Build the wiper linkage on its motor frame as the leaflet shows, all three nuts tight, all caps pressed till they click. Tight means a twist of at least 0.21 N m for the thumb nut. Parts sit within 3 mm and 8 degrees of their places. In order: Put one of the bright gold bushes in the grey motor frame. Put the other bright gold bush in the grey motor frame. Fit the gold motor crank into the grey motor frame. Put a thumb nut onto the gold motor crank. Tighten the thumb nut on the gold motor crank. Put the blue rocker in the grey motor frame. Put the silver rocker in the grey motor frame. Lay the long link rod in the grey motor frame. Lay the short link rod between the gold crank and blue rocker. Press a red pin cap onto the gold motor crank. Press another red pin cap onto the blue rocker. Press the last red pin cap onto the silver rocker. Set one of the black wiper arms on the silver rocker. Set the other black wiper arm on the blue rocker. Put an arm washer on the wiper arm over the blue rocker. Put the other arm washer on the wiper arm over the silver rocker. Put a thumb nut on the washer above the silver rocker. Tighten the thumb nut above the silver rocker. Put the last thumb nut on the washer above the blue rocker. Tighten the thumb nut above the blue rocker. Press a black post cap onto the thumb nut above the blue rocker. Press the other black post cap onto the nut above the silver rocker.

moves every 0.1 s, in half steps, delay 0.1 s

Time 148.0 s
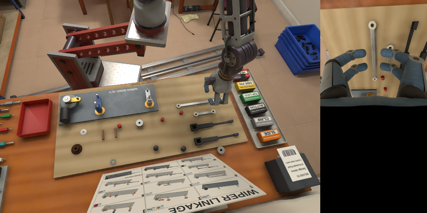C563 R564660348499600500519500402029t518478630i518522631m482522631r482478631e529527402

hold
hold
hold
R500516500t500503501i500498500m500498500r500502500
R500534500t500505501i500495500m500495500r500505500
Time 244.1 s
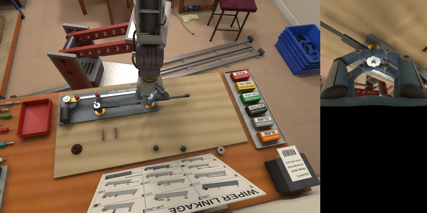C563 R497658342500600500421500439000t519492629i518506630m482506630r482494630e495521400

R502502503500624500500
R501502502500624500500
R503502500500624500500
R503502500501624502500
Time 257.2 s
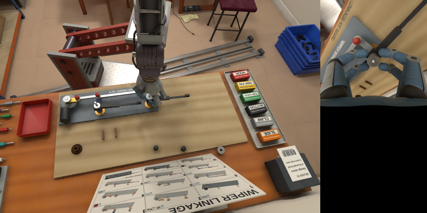C563 R497658342500600500586500450021t518482631i518518631m482518630r482482631e495521400

R500500500500384500500
R500500500500384500500
R500500500500384500500
R500500500500384500500
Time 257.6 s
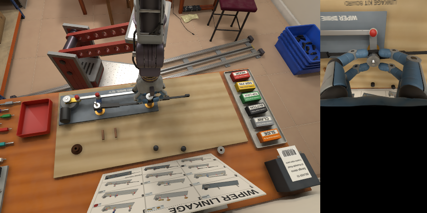C563 R497658342500600500595500530021t518482631i518518631m482518630r482482631e495521401

R500500500500384500500
R500500500500384500500
R500500500500392500500
R500500500500430500500
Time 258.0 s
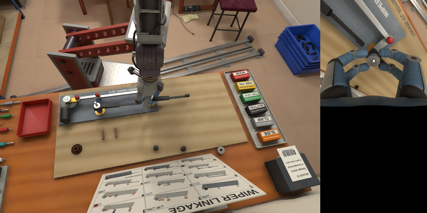C563 R497658342500600500542500591021t518482631i518518631m482518630r482482631e495521401

hold
hold
hold
Rt500503500i500497500m500497500r500504500
Rt500505500i500495500m500495500r500505500
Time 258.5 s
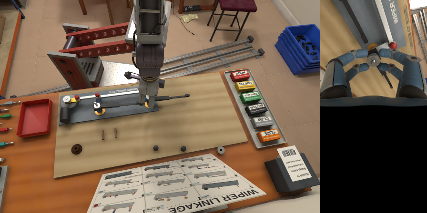C563 R497658342500600500523500597021t518482631i518518631m482518630r482482631e495521401

Ri500495500r500505500
Rt500504500i500495500m500495500r500505500
Rt500503500i500495500m500495500r500505500
Rt500503500i500495500m500495500r500505500
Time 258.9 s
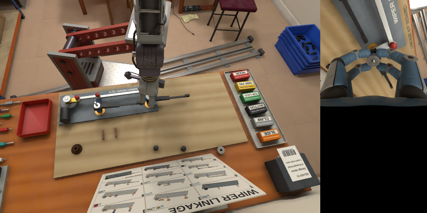C563 R497658342500600500523500597010t518487631i518513631m482513630r482488631e495521401

Rt500499500i500495500m500495500r500501500
Rt500500499i500499499m500499499r500502499
Rt500503497i500496497m500496497r500505496
Rt500506496i500493495m500494495r500509494
R500500500500524500500t500504498i500495497m500495497r500507496
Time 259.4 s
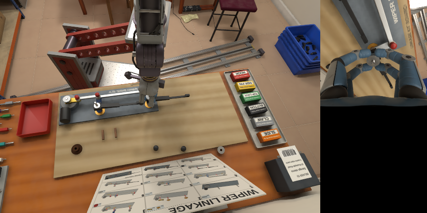C563 R497658342500600500523500597006t518488630i518510630m482510630r482490630e495521401

R500498500500568500500
R500498500500602500500r500505498
R500498500500614500500i500496497m500496498r500505497
R500498500500616500500t500504498i500494497m500494497r500507497
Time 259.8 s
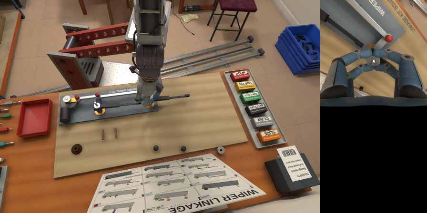C563 R497658342500600500568500573002t518490629i518507629m482508629r482493629e495521400

R500498500500616500500t500505498i500493496m500493497r500508496
R500498500500616500500t500505498i500493496m500493497
R498498501500616500500t500505498i500493496m500492497r500508496
R498498501500616500500
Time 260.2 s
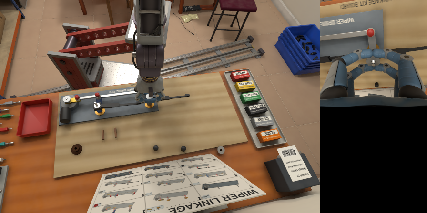C563 R497658342500600500600500500000t518492629i518506629m482507629r482494629e495521400

R500498500500616500500
R501500502500616500500t500504498i500492496m500492496r500508495
R501500502500616500500
R501498502500616500500
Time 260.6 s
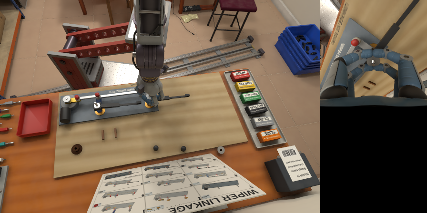C563 R497658342500600500567500426000t518492629i518506629m482506629r482494630e495521400

R501500502500616500500
R501500502500616500500
R501500502500616500500
R501500502500616500500
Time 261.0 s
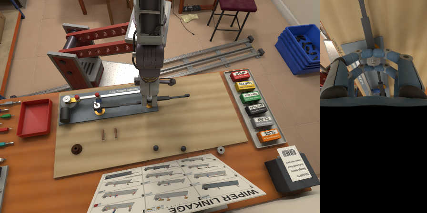C563 R497658342500600500491500400000t518493629i518506629m482506629r482494630e495521400

R501500502500616500500
R501500502500616500500
R500500500500616500500
R500500500500616500500
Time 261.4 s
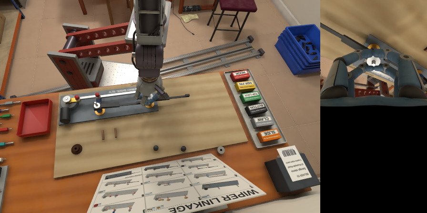C563 R497658342500600500420500440000t518493629i518506629m482506629r482495629e495521400

R501500502501616502500
R501498502501616502500
R500500500501616502500
R500500500498618501500
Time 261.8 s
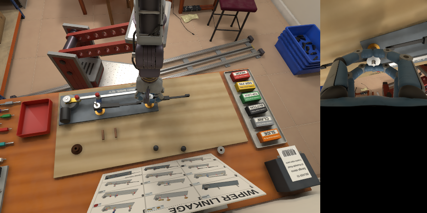C563 R497658342500600501402500518000t518493629i518506629m482506629r482495629e495521400

R500500500498616501500
R500500500500616500500
R500500500500616500500
R500500500500592500500
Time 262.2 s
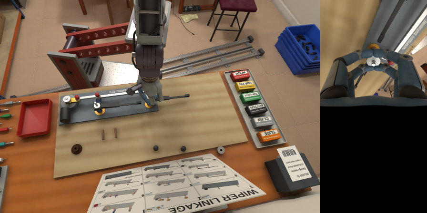C563 R497659342500600500447500585000t518493629i518505629m482506629r482495629e495521400

R500498500500548500500
hold
hold
hold
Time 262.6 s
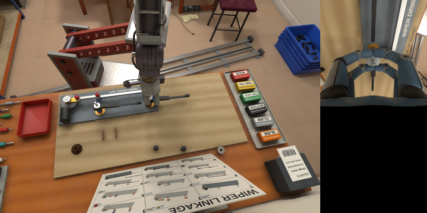C563 R497658342500600500476500597000t518492629i518505629m482506629r482495629e495521400

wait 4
Ri500494496m500494497r500506496
Rt500498500i500501499m500501499r500499499
Rt500492501i500510501m500510501r500490501
Rt500490501i500512501m500512501r500487501
Rt500490501i500513501m500513502r500487501
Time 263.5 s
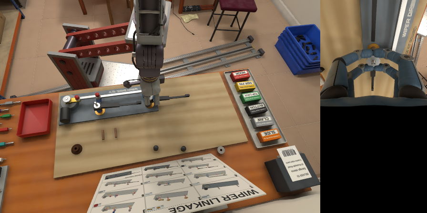C563 R497658342500600500476500597002t519490630i518508629m482508629r482493630e495521400

Ri500508501
Rt500499500i500503500m500503500r500497500
Ri500499500m500499500r500501500
R501500502500476500500
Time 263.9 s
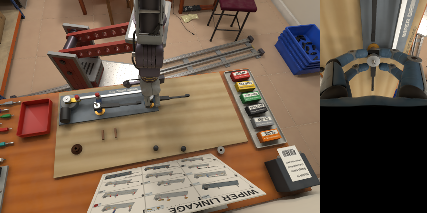C563 R497658342500600500476500597023t519481630i518519631m482520631r482480631e495521400

R500500500500432500500i500499500m500499500r500501500
R500500500500398500500
R500500500500386500500
R500500500500384500500
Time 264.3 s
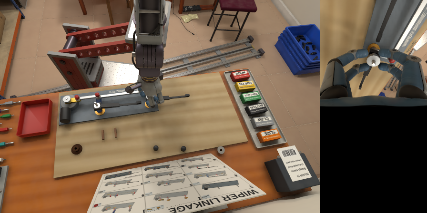C563 R497658342500600500439500579021t519482630i518518630m482518630r482482630e495521400

R500500500500384500500
R500500500500384500500
R500500500500384500500
R500500500500384500500
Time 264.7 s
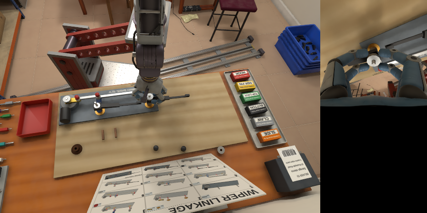C563 R497658342500600500400500508021t519482630i518518630m482518630r482482630e495521400

R500500500500384500500
R500500500502384499500
R500500500502384499500
R500500500500384500500
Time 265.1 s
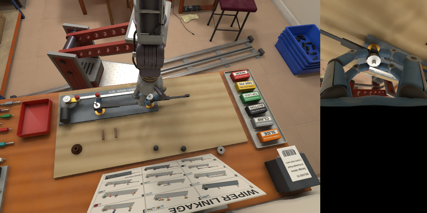C563 R497658342500600500427500432021t519482630i518518630m482518630r482482630e495521400

R500500500500384500500
R500500500500384500500
R500500500500384500500
R500500500500384500500
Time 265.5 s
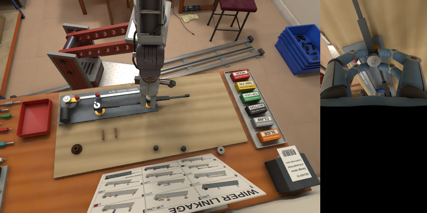C563 R497658342500600500501500400021t519482630i518518630m482518630r482482630e495521400

R500500500502384499500
R500500500502384499500
R500500500500384500500
R500500500500384500500
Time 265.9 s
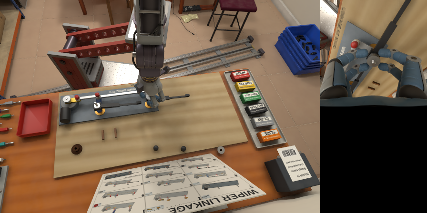C563 R497658342500600500575500433021t519482630i518518630m482518630r482482630e495521400

R500500500500384500500
R500500500500386500500
R500500500500386500500
R500500500502384499500
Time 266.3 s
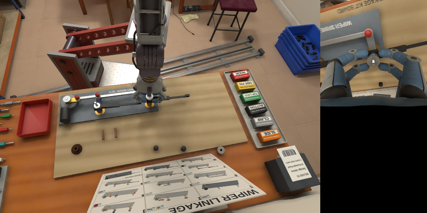C563 R497658342500600500600500510021t519482630i518518630m482518630r482482630e495521400

R500500500502384499500
R500500500500384500500
R500500500500384500500
R500500500500408500500
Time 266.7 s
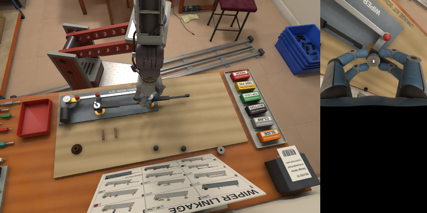C563 R497658342500600500560500580021t519482630i518518630m482518630r482482630e495521400

R500500500500452500500
hold
hold
Rt500501500i500498500m500498500r500502500
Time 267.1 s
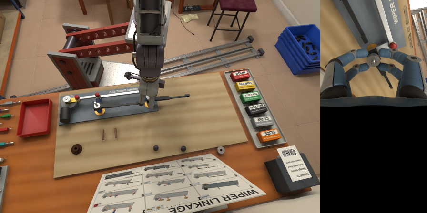C563 R497658342500600500522500598021t519482630i518518630m482518630r482482630e495521400

Rt500504500i500495500m500495500r500505500
hold
Rt500504500i500495500m500495500r500505500
Rt500503500i500495500m500495500r500505500
Rt500503500i500495500m500495500r500505500
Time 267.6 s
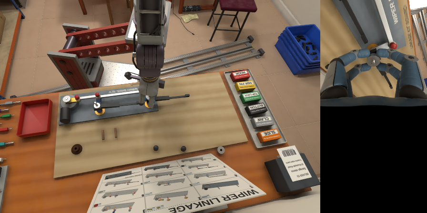C563 R497658342500600500522500597012t519486630i518514630m482513630r482486631e495521400

Rt500503500i500495500m500495500r500505500
Rt500501500i500499500m500500499r500500499
Rt500501499i500497498m500497498r500503498
Rt500503497i500494495m500493495r500507495
R500500500500508500500i500494496m500493496r500507496
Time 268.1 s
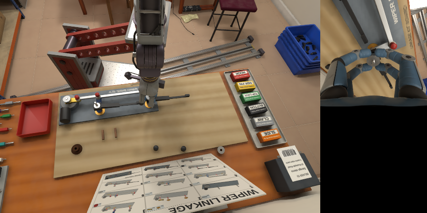C563 R497658342500600500522500597006t519488631i518510631m482510630r482489631e495521400

R500500500500546500500m500494497
R500498500500588500500m500496498
R498498501500610500500m500496498
R498498501500616500500t500504498i500494497m500494497r500507497
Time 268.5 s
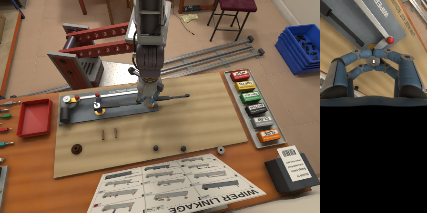C563 R497659342500600501560500580001t519490629i518507629m482507629r482493629e495521400

R500498500500616500500i500493497m500493497
R498498501500616500500t500504498m500492496r500508496
R498498501500616500500t500504499i500493497r500508496
R498498501500616500500i500493496m500492496
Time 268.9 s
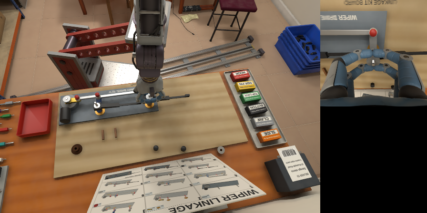C563 R497659342500600500599500510000t519491628i518505629m482506629r482494629e495521400

R498498501500616500500t500504499r500508496
R498498501500616500500t500504498m500491496
R498500501500616500500i500492496
R500500503500616500500t500504498r500509495
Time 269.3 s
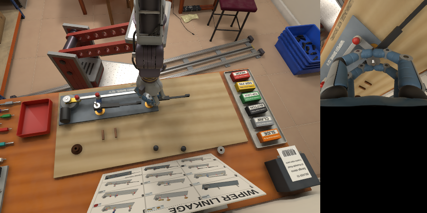C563 R497658342500600500575500434000t519492629i518505629m482506629r482495630e495521400

R500498503500616500500
R500500503500616500500
R501500502501618502500
R501500502501618502500
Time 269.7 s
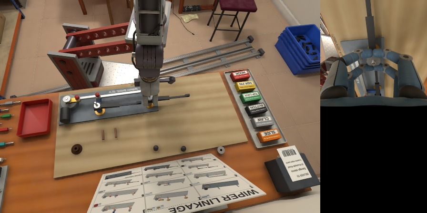C563 R497659342500600500501500400000t519493629i518505630m482506629r482495630e495521400

R501500502500616500500
R501500502500616500500
R501500502500616500500
R501500502498616501500
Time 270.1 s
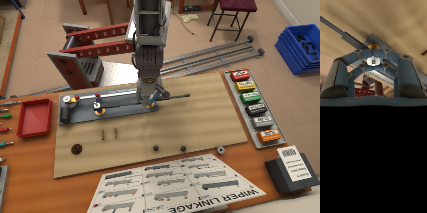C563 R497659342500600501427501432000t519493629i518505630m482506629r482495630e495521400

R501500502498616501500
R501500502500616500500
R500500500500616500500
R500500500501616502500
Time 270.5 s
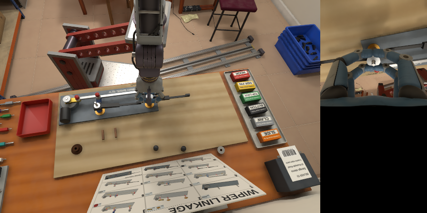C563 R497659342500600500400500508000t519493629i518505630m482505629r482495630e495521400

R501500502501616502500
R501500502500616500500
R500500500500616500500
R500500500500608500500
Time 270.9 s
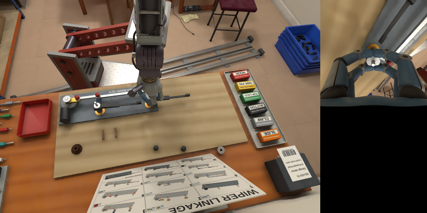C563 R497659342500600500439500579000t519493629i518504629m482505629r482495630e495521400

R500500500500570500500
R500500500500528500500
Rm500492496r500507496
Rt500503499i500495497m500494497r500506497
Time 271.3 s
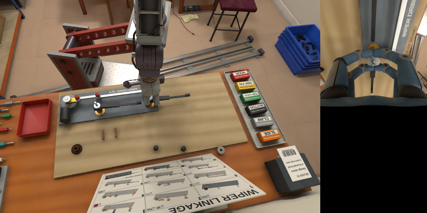C563 R497659342500600500476500597000t519493629i518504629m482505629r482495630e495521400

hold
Rt500499500i500499499m500498499r500501498
Rt500493501i500507500m500507500r500493500
R500500500t500490501i500513501m500512501r500488500
Rt500490502i500513501m500513501r500488501
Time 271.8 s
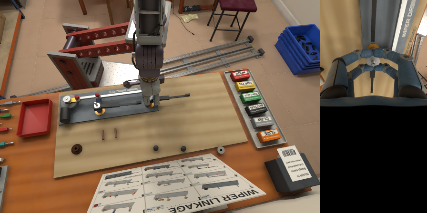C563 R497659342500600500476500597002t519489630i518507629m482508629r482492630e495521400

Ri500512501m500511501r500489501
Rt500498500i500505500m500504500r500495500
Ri500501500r500499500
Rm500499500
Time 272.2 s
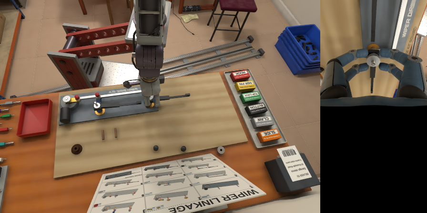C563 R497659342500600500476500597022t519482631i518520630m482519630r482480630e495521400

R500496500
R500494500500494500500i500499500r500501500
R500496500500454500500
R500498500500412500500
R500500500500390500500
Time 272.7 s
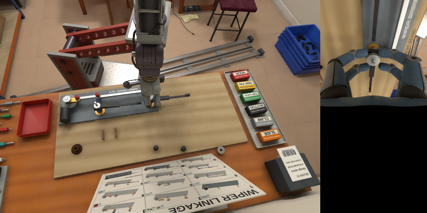C563 R497658342500600500464500593021t519482630i518518630m482518630r482482630e495521401

R500500500500386500500
R500500500500384500500
R500500500500384500500
R500500500500384500500
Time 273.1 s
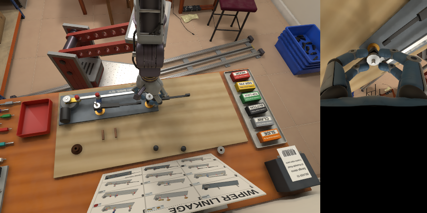C563 R497658342500600500408500539021t519482630i518518630m482518630r482482630e495521401

R500500500500386500500
R500500500500386497500
R500500500502384499500
R500500500500384500500
